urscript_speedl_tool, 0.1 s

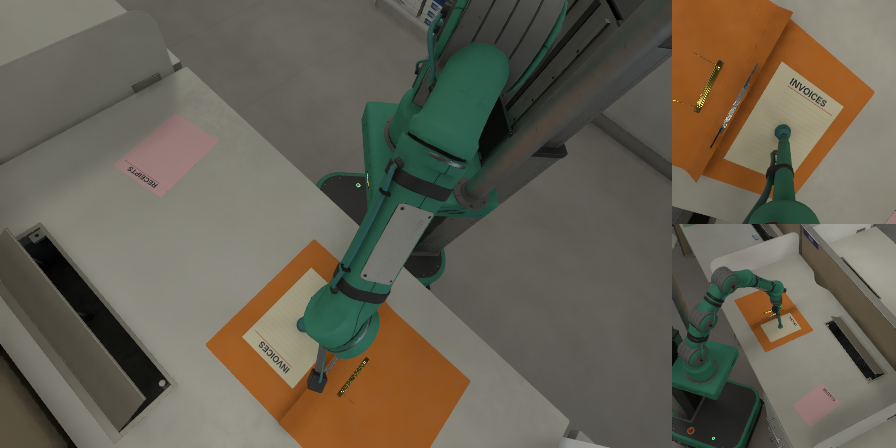R 41 782 98, -12 99 10, -99 -12 -1, 0. Camera 782, 13 91 40, 99 -15 0

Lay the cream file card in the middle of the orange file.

speedl(in_tool([0.005, 0.003, 0.005, 0.00, 0.00, 0.00]), a=5)
rq_move(0)
